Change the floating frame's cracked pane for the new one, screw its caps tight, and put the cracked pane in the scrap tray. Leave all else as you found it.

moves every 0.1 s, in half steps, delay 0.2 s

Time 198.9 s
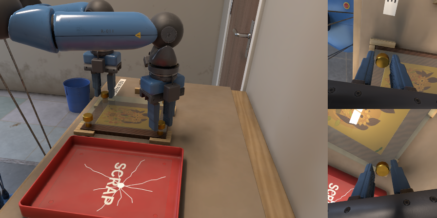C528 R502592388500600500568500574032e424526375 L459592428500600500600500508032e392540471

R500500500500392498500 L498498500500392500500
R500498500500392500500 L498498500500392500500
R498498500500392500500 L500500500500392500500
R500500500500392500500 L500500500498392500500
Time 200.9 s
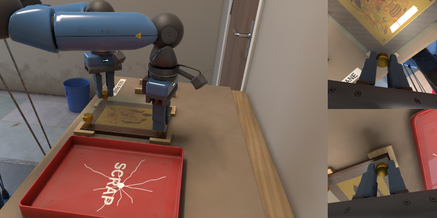C528 R502593389500600500470500405023e424526375 L459593428500600500413500450023e392540471

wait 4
L500496500
hold
hold
R498498500500526498500 L500496500500526498500
R498498500500556500500 L500496500500558498500
R500498500500582500500 L500498500500582500500
R500498500500600500500 L500498500500598500500
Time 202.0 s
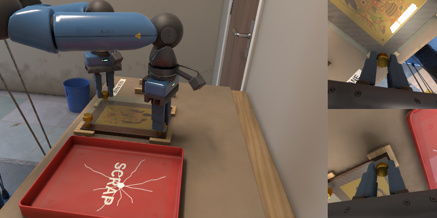C528 R502593388500600500450500413023e423526375 L459592428500600500405500470023e392540471

R498498500500606500500 L498498500500606500500
R500498500500608500500 L498498500500608500500
R500498500500608500500 L498496500500608500500
R500498500500608500500 L498496500500608500500
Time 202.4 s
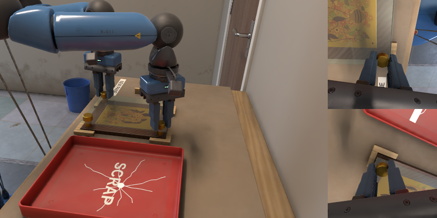C528 R502593388500600500403500475023e423526375 L459593428500600500412500547023e392540471

R500498500500608500500 L498498500500610500500
R500498500500608500500 L498498500500608500500
R500498500500608500500 L498498500500608500500
R500498500500608500500 L498498500500608500500
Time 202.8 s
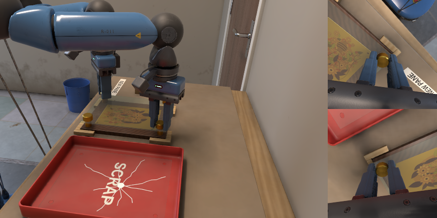C528 R502593388500600500416500555023e423526375 L459593428500600500475500597023e392540471

R500498500500608500500 L498498502500608500500
R500498500500608500500 L498496502500608500500
R500498500500608500500 L498496502500608500500
R500498500500608500500 L498496502500608500500
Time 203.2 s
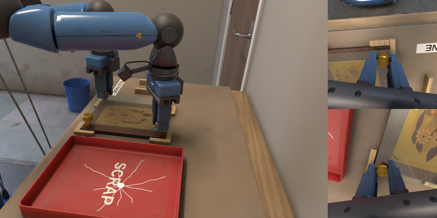C528 R502593389500600500484500599023e424526375 L460593428500600500555500583023e392540471

R500498500500608500500 L498498502500608500500
R500498500500610500500 L498498502500608500500
R500498500500610500500 L498498502500608500500
R500498500500608500500 L498498502500608500500
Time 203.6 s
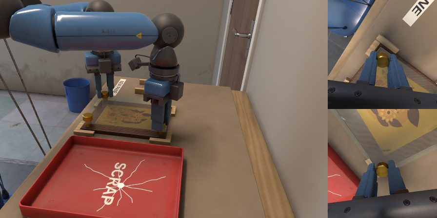C528 R502593389499600500563501578023e424526375 L459593428500600500599500515023e392540471

R500498500500608498500 L498498502500610500500
R500498500500608498500 L500498502500608500500
R500498500500608500500 L500498502500608500500
R500498500500608500500 L500498502500608500500
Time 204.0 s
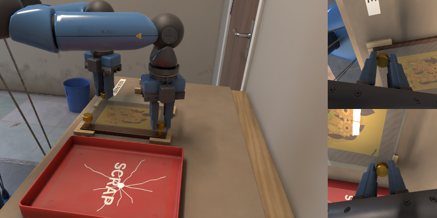C528 R502593389500600500600500495023e424526375 L459593428500600500570500429023e392540471

R500498500500608500500 L500498502500608500500
R500498500500602500510 L500496502500602500510
R500498500500570500508 L500496502500570500509
R500498500500534500500 L500496502500534500500
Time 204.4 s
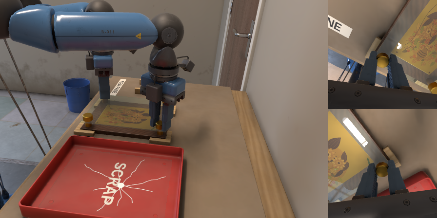C528 R502593389500600500573500431023e424526375 L459593428500600500507500400023e392540471

R500498500500512500500 L500498502500512500500
R498500500
R498500500500500500500 L500498500
hold
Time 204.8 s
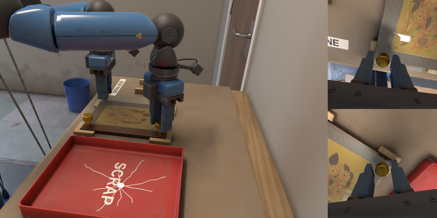C528 R502592388500600500561500421033e424526375 L459592429500600500491500400032e392540471

hold
hold
hold
hold
R500500500500474500500 L498500500500474500500
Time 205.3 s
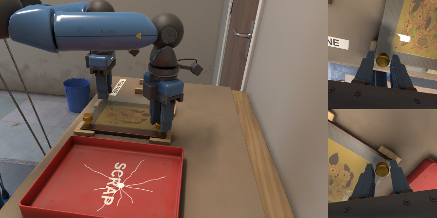C528 R502593388500600500561500421031e424526375 L459592428500600500491500400032e392540471

R500500500500442500500 L498500500500444500500
R500498500500418500500 L500500500500418500500
R500498500500402500500 L500500500500400500500
R500500500500394500500 L500500500500394500500
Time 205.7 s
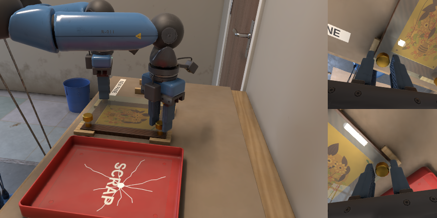C528 R502593388500600500587500450031e424526375 L459592429500600500530500405032e392540471

R498500500500392500500 L500498500500392500500
R498498500500392500500 L500498500500392500500
R500498500500392500500 L500500500502392500500
R500500500500392500500 L500500500502392500500
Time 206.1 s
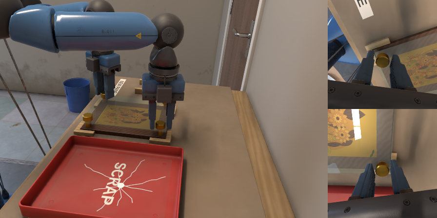C528 R502593388500600500595500530031e424526375 L459592429500600500590500457032e392540471

R500500500500392500500 L500500500500392500500
R500500500500392500500 L498500500500392500500
R500500500500392500500 L498500500500392500500
R500500500500392500500 L500500500500392500500
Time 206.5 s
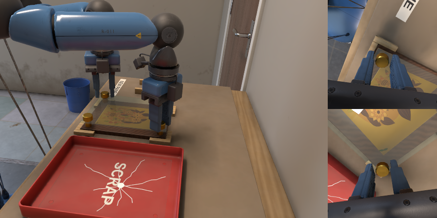C528 R502593389500600500542500591031e424526375 L459592429500600500592500538032e392540471

R500498500500392500500 L500500500500392500500
R500498500500392500500 L500498500500392500500
R498500500500390500500 L500498500500392500500
R498500500500390500500 L500500500500392500500
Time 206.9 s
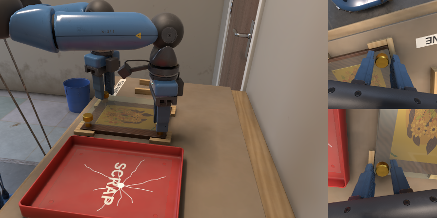C528 R502593389500600500461500592031e424526375 L459592429500600500534500594032e392540471

R500498500500392500500 L500500500500390500500
R500498500500392500500 L500500500500390500500
R500500500500392500500 L500500500500392500500
R500500500500392500500 L500500500500392498500
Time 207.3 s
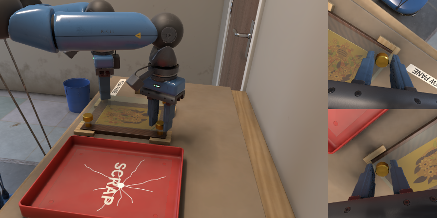C528 R502592389500600500405500532031e424526375 L459593429499600500452500588032e392540471

R500500500500392500500 L500498500500392498500
R500500500500392500500 L498498500500392500500
R500498500500392498500 L498500500500392500500
R500498500500392498500 L500500498500392500500
